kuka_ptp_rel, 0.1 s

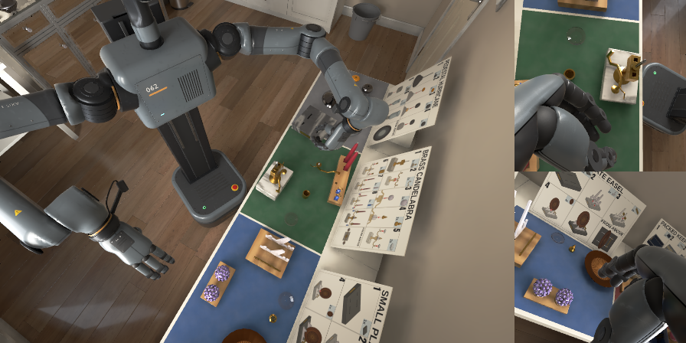R joints 76 111 -78 116 -79 45 -172, 503 -299 323, 0 0 -100, 97 26 0, 96, tips 17 -13 122, 29 106 123, 6 107 125, -18 107 121. L joints 48 75 -39 95 108 -107 6, 464 341 274, -78 9 -61, -49 51 70, 16, tips 17 -30 123, 25 -63 124, 6 -63 125, -13 -40 67. Torso joints 675. Base. Camera 756 -137 996, -37 26 -89, 59 81 0

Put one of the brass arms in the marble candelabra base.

R: PTP_REL {A1 -0.03, A2 0.02, A3 -0.03, A4 0.01, A5 0.00, A6 -0.06, A7 -0.02}
L: PTP_REL {A1 2.24, A2 -0.65, A3 -2.83, A4 -1.33, A5 0.79, A6 -0.42, A7 3.68}
L: GRIP(16.4)
